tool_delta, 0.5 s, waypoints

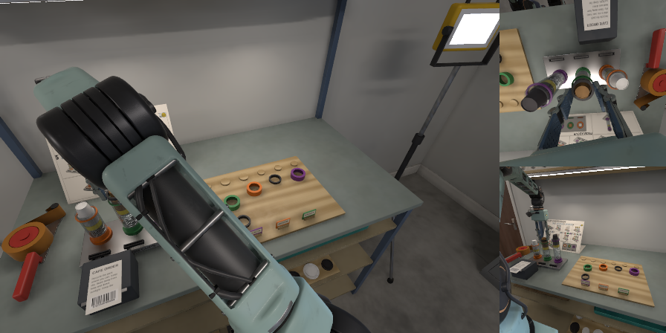R -379 485 473, 1 100 0, -86 1 -51, 49. Base. Camera 691, 0 65 76, 100 0 0

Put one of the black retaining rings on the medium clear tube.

R500500504500500500490 B500500500
